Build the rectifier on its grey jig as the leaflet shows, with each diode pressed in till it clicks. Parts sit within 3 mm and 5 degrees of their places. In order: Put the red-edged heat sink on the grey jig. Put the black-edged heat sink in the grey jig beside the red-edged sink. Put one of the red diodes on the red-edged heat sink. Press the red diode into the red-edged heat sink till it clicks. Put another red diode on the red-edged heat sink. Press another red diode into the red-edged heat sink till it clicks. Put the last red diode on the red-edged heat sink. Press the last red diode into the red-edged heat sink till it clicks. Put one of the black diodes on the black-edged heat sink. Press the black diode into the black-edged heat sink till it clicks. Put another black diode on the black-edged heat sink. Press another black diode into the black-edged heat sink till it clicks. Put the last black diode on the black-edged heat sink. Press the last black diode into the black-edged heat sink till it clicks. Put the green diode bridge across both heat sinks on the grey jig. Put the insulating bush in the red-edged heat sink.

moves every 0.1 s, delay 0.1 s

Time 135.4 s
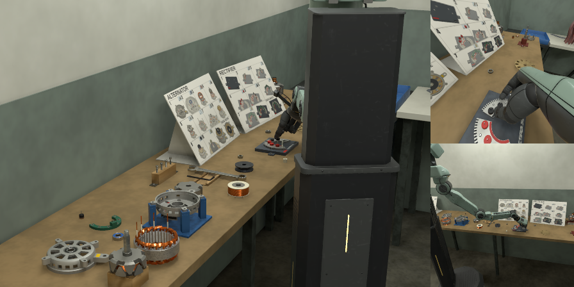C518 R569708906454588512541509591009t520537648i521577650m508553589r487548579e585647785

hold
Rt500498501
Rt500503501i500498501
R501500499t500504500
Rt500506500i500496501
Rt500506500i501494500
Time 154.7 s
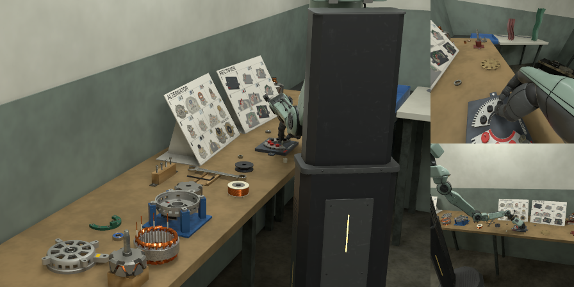C518 R576710903477587544587498549004t520540649i521574650m508552582r487549572e576655775

Rt500496500i499504500
hold
hold
hold
hold
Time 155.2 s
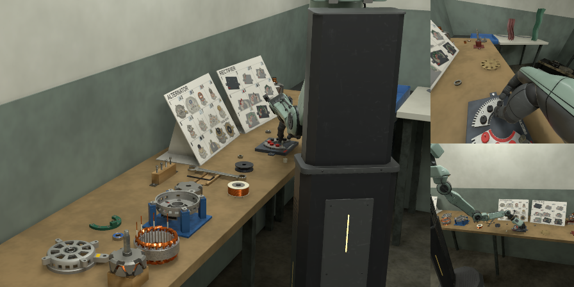C518 R575710903477587544587498549010t520536649i520578650m508552582r487549572e576655775

R501496500499500502500t499504500i500497500m499500508r500499507
R501493501499500503500t500506500i501496500
R501493501499500504500i501495500
R501497500498501504500t500505500i500495500
R501499500498501503500t500504500i500496500
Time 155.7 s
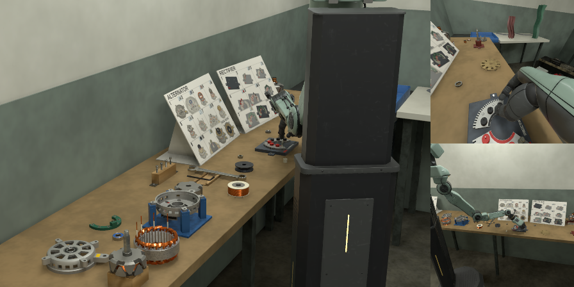C518 R576708904473586543587502549003t520541649i521574650m508552590r487548579e577654775

R501500501498500503500t499504500i500495500
R501500501498500502500t500504500i501495500
R501500500499500502500t500504500i501495500
R500501499t500505500i501495500
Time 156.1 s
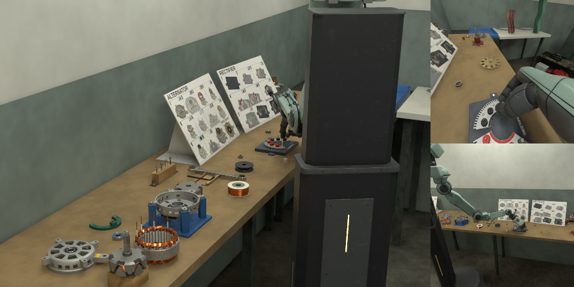C518 R576708904470586541587508548000t519546649i522569650m507552590r487548579e577653777

R500502499i500495500
R500505500t500502499i500498499
R500507500t501505498i501495498m500500498r500500499
R500509500t501510496i502492496m501499496r500500496
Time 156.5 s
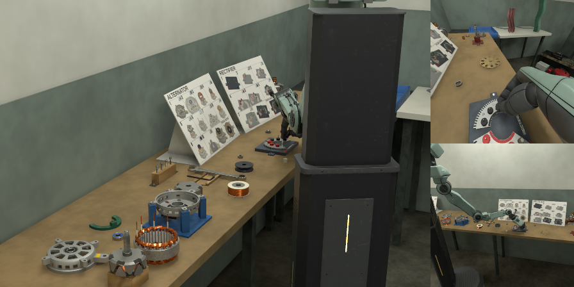C518 R576708904469586541587509548000t520548649i522566651m507552590r487548579e578653777

R500511500i501491497
R500512499t500510496i501491497m500500496r500500496
R500512499m500500496r500500497
R501513500m500500496r500500497
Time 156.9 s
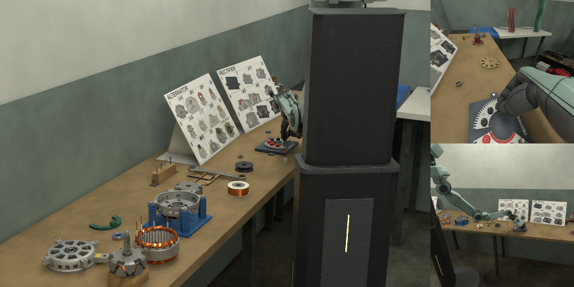C518 R576709904469585542587508548000t521548649i522564650m508552586r487548575e578653777

Rm500500496r500500497
R499513500m500500496r500501497
R497512500
R497512497m500500496r500501497
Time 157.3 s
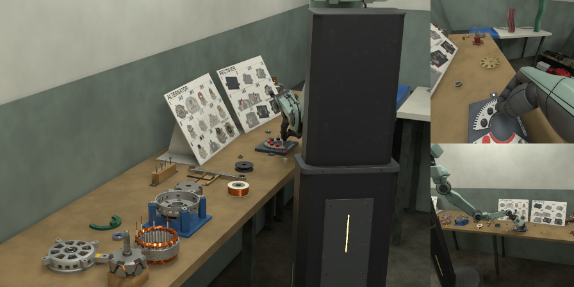C518 R576709904469585542587508548000t521547648i523563650m508552581r487549572e578653778

R499513496
hold
R499512499t500511497m500502499r500502499
hold
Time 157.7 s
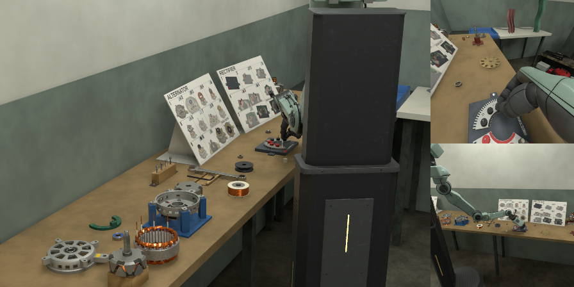C518 R576709904469585542587508548000t521547648i523564650m508552577r487550569e578653777

hold
hold
R499506499t500506499i501496499
R499500499t500500499i500499500
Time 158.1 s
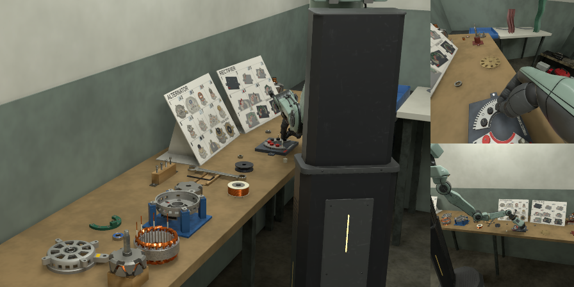C518 R576709904469585542587508548000t521547649i523563650m508554576r487551568e578653777

R499499500t500499500i500501500
R500499500t500499500
Rt501499500i500501500
Rt501499500i500501500
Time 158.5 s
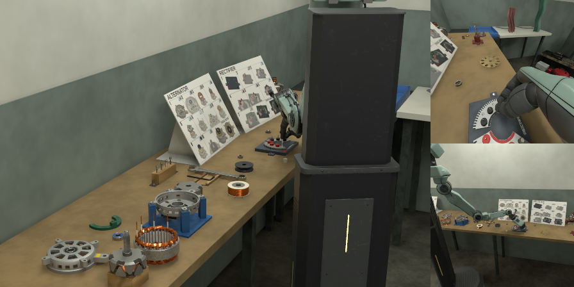C518 R576709904469586541587509548000t520545649i523565650m508554576r487551568e578653777

Rt500495500i499505500m500499501r500499501
Rt499492500i498510500m500500502r500498505
Rt499489500i498513500m500497506r500499506
Rt499491500m500499509r500499507
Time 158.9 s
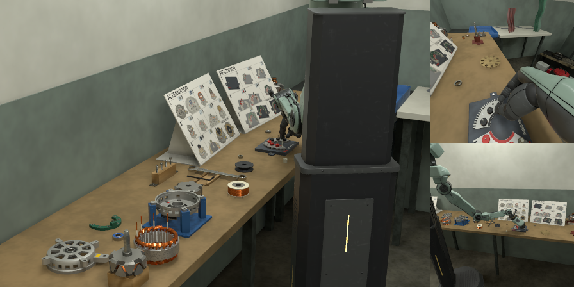C518 R576709904469586541587509548004t520540649i521572650m508553578r487550571e578653777

Rm500500506r500499506
Rm500500504r500499505
Rm500500503
R500495500m500500503r500500502
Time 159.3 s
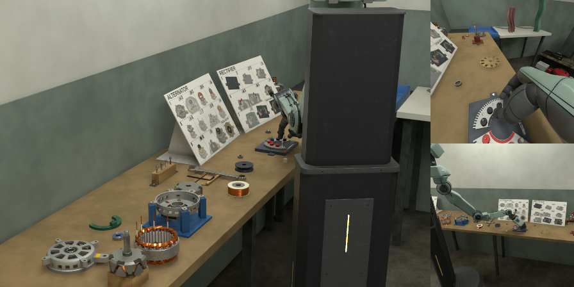C518 R576709904469586541587509548014t519533649i521579650m508552585r487549578e578653777

R499489499m500500503
R496484495499496499500m500501502
R492483490498491498500
R489485485498488498500
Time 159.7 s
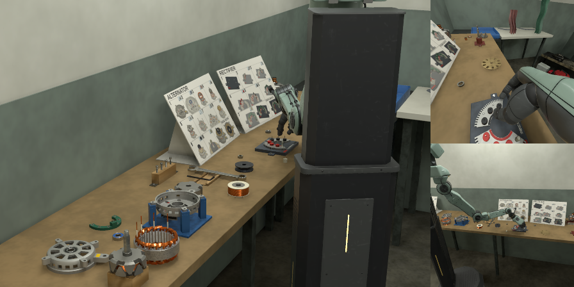C518 R575703902468587538585508552014t519533649i521579650m508552589r487549580e578654776

R486488481498485498500
R485491480498483498500
R485493481498482497500
R485494482498481497500
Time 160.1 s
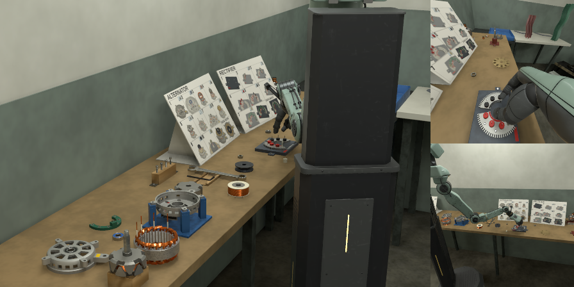C518 R568698893464589528571507570014t519532649i521579650m508553589r487549580e579659769

R486495483498481497500
R487496484498481497500
R487496484498481497500
R487496484499482496500
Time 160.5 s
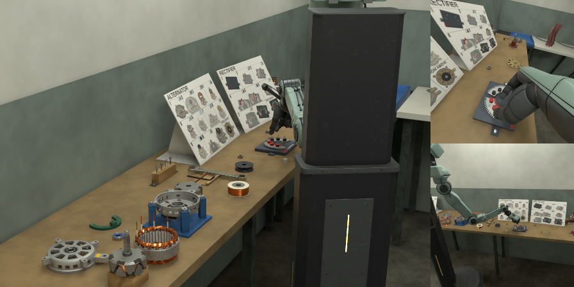C518 R562696885463592515549505587014t519532649i521579650m508553589r487549580e580662764

R487496485499482496500
R487497485499481497500
R488497486500481497500
R489497486500482496500
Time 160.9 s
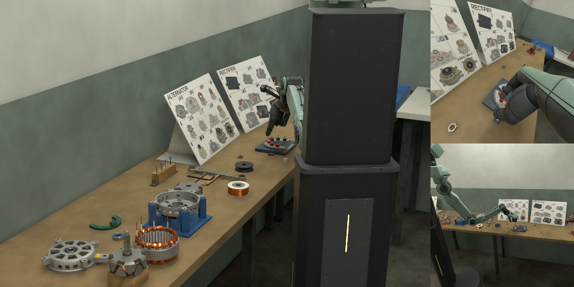C518 R557695878466594505526504597014t519532649i521579650m508553589r487549580e580663762

R488497485500482496500
R487497485500482497500
R487497485501482497500
R488498485501482497500
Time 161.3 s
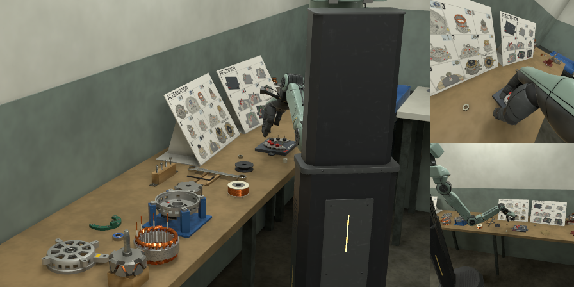C518 R551694871473596496494502600014t519532649i521579650m508553589r487549580e580664761

R488498485501482497500
R487497485501482497500
R487498484501482497500
R487498483502482497500
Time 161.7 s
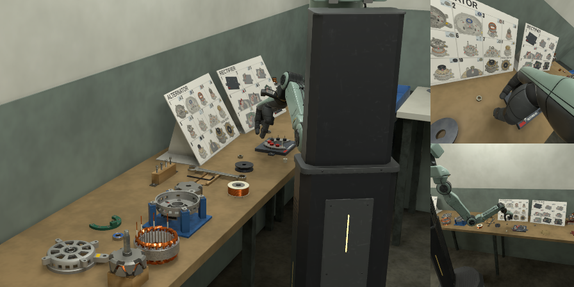C518 R546693864480598492467501594014t519532649i521579650m508553589r487549580e580664760

R486498483502481497500
R486499483502481497500
R486499483503482498500
R486499481503482498500
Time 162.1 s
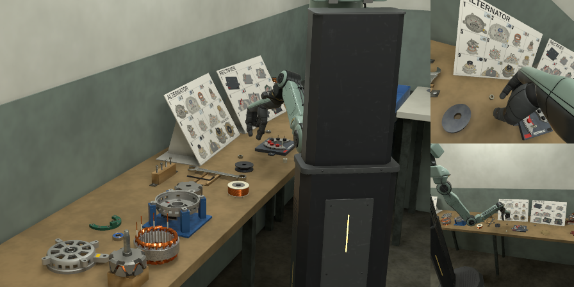C518 R540692857486599491444500583014t519532649i521579650m508553589r487549580e579665759

R485499479503482498500
R483500478503482498500
R483501477503482498500
R483503479502484499500
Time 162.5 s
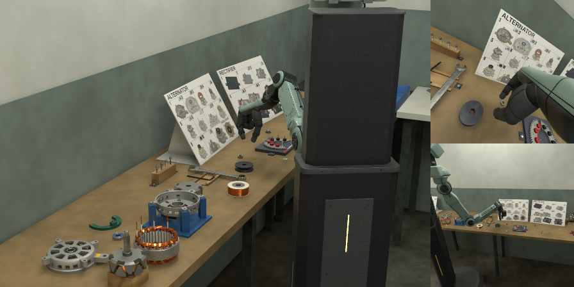C518 R533692846493600495421498561014t519532649i521579650m508553589r487549580e578666756

R485505480502487500500
R489507485501490500500
R493508490501493500500
R497505496
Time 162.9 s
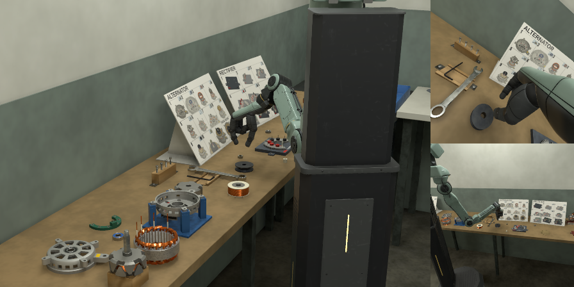C518 R527694839495600497411497546014t519532649i521579650m508553589r487549580e576667753

hold
hold
R500500500
B502500507
